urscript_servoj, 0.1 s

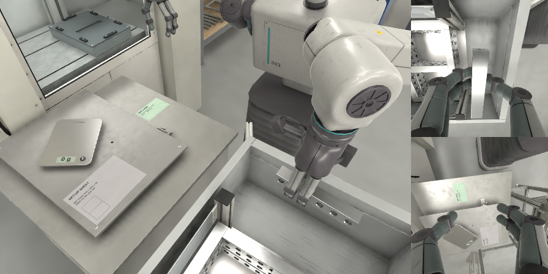R joints 54 131 -21 120 -44 90 104, 362 -390 1082, 2 14 -99, 7 99 14, 72, tips 0 -50 146, 12 39 147, -12 39 147. L joints 139 33 -101 78 119 -104 44, 669 216 1093, -7 -2 -100, -100 4 7, 17, tips 0 17 144, 12 -17 146, -12 -18 146. Torso joints 136. Camera 1008 244 1529, -56 -40 -73, -58 81 0
servoj([0.9431, 2.2807, -0.3746, 2.0904, -0.7696, 1.5753, 1.8125]) # right
rq_move(110) # right
set_thumb([0.000, -0.050, 0.146]) # right
set_index([0.012, 0.039, 0.147]) # right
set_middle([-0.012, 0.039, 0.147]) # right
servoj([2.4190, 0.5700, -1.7635, 1.3632, 2.0774, -1.8136, 0.7752]) # left
rq_move(220) # left
set_thumb([0.000, 0.017, 0.144]) # left
set_index([0.012, -0.017, 0.146]) # left
set_middle([-0.012, -0.018, 0.146]) # left
set_torso([0.136])

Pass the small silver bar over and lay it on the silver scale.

servoj([0.9155, 2.2582, -0.3414, 2.0641, -0.7323, 1.5718, 1.8419]) # right
rq_move(135) # right
set_thumb([0.000, -0.041, 0.146]) # right
set_index([0.012, 0.034, 0.147]) # right
set_middle([-0.012, 0.034, 0.147]) # right
servoj([2.4171, 0.4934, -1.7232, 1.2888, 2.1814, -1.8541, 0.9298]) # left
rq_move(250) # left
set_thumb([0.000, -0.006, 0.133]) # left
set_index([0.012, 0.002, 0.138]) # left
set_middle([-0.012, 0.002, 0.138]) # left
